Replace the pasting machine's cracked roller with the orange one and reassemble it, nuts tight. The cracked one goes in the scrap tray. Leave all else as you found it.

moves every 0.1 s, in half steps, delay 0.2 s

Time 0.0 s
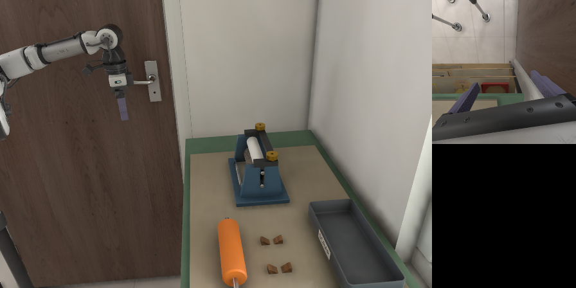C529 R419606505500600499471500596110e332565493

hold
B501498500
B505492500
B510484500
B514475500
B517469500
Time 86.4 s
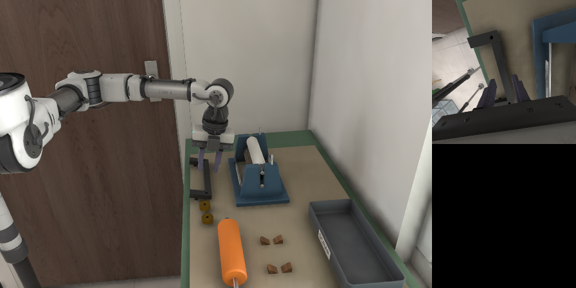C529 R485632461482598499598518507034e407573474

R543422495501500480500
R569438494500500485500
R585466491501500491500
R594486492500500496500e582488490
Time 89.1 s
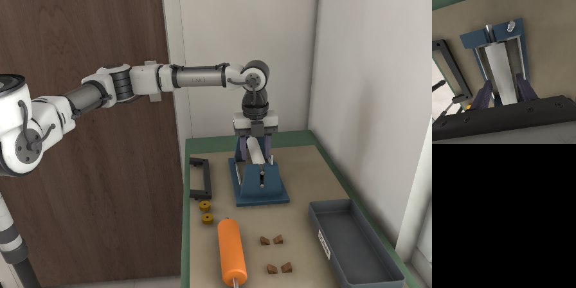C529 R519625459500600501600500506052e430569470

hold
hold
hold
hold
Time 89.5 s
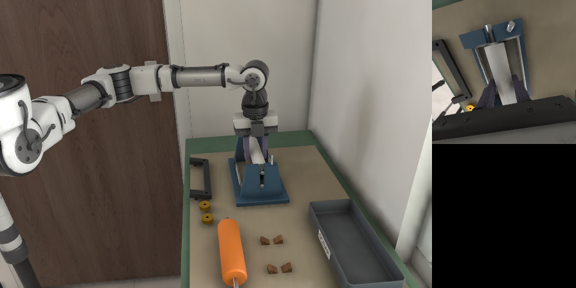C529 R519624459501600500600499507032e429570470

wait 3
R498482501
R500462500
R499444498
R500434496e506460498
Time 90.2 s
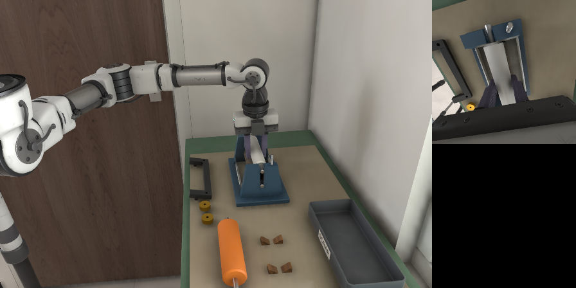C529 R519622459501600500600499507031e430569470

R502430473
R502432447
R504458419
R504484399499500503500e530488488
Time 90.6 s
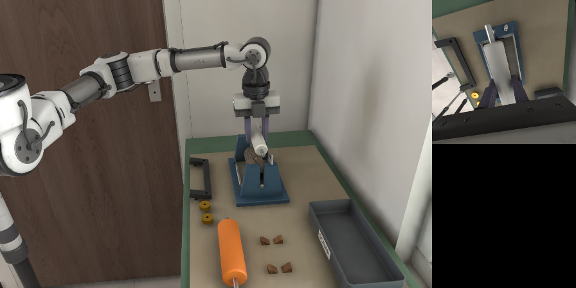C529 R520608455501600500600499507031e431562469

R506498392e537492485
R506500392e537498485
R504500393e542498481
R504500393e547498477
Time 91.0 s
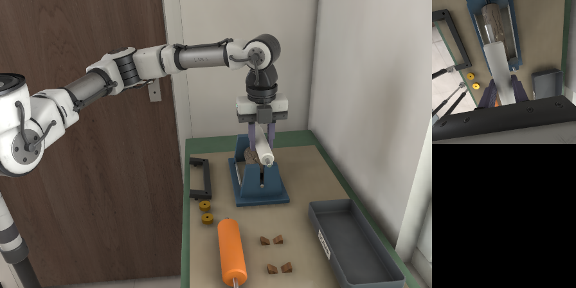C529 R521605433500600501600500507031e437559467

R504500393e550498473
R504500393e554492467
R504508393e555498465
R504522399e556508462
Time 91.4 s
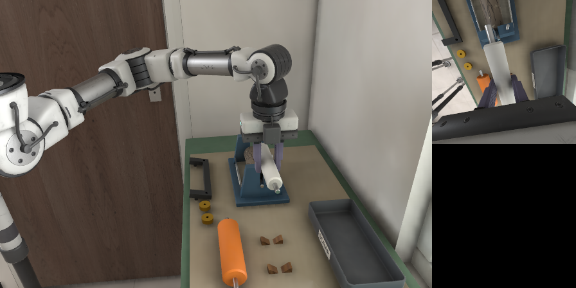C529 R522605410500600501600500507031e447558462

R503550417e546520469
R503576438497500499500e530536479
R502594467e517550489
R502600488
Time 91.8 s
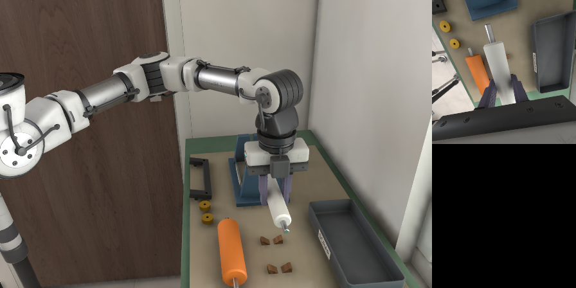C529 R523613390500600501600500507031e459560454

R499594498
R500580500e499538498
R501556502e501520497
R500534500
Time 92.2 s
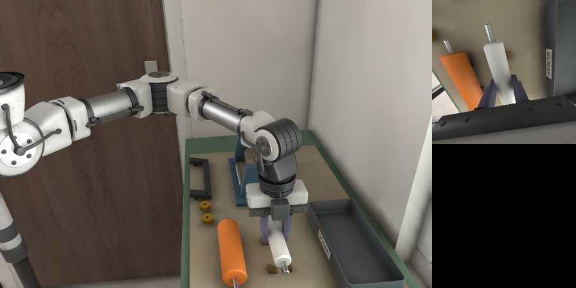C529 R523634387500600500600500507031e461571453

R498522501
R498518501500500500521
R500512500
hold
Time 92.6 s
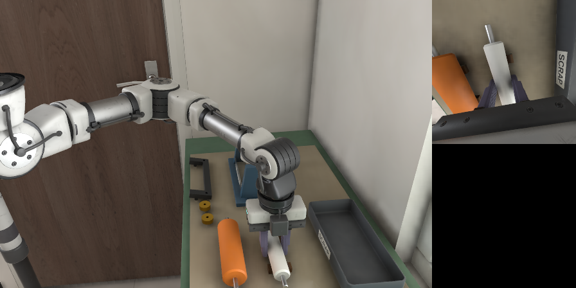C529 R523641387500600500600500507031e461575452

hold
hold
hold
hold
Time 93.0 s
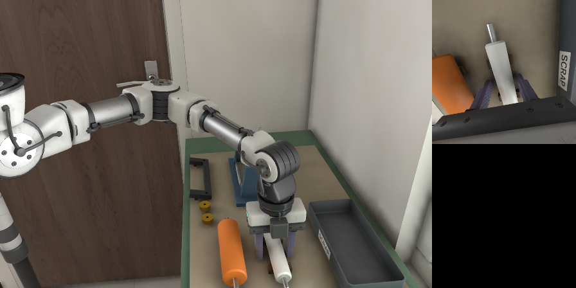C529 R523642387500600500600500507052e461576452

hold
R500482500
R500462500
R500436500
R500414500
R500402500
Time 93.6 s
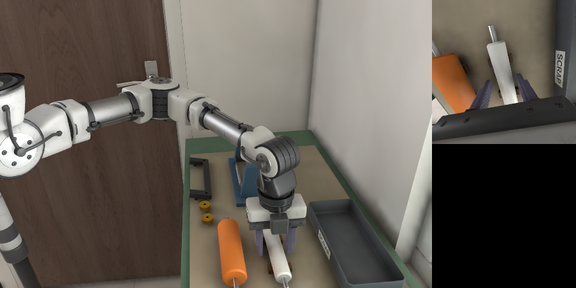C529 R523638387500600500600500507052e461574453

R500400504500500500516
R498404522e490440506
R498414544e474442517
R498440570
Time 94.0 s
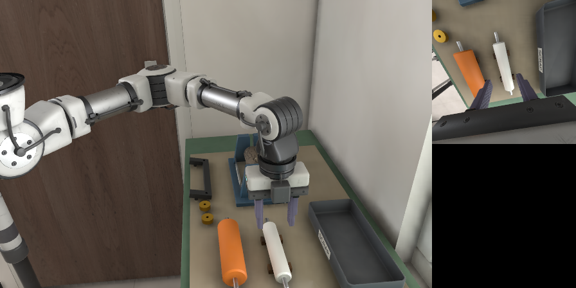C529 R523618388501600500600500507052e461566453

R496470592
R496490603
R495498604e448500532
R496500603e449498529
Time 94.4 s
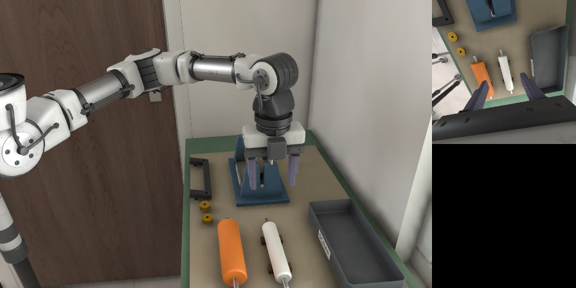C529 R522605402500600500600500507068e453558458

R497500605503500501500e452502526
R497500605e456500520
R497500605e459500517
R495498605e461502516
